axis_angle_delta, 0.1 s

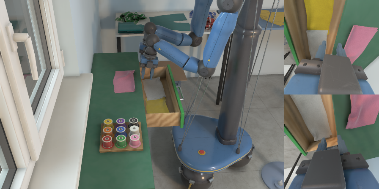R 437 -131 807, 13 0 -99, 99 0 13, 38. L 439 53 809, 13 0 -99, 99 0 13, 38. Base. Camera 565 1553 1682, -5 -83 -55, -100 7 0

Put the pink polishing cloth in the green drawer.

right position: 3.8 1.9 0.9; rotation: 0.07 1.00 0.00 2.5
left position: 3.8 1.8 0.8; rotation: 0.07 1.00 0.00 2.0
base: 0.0 0.0 0.0
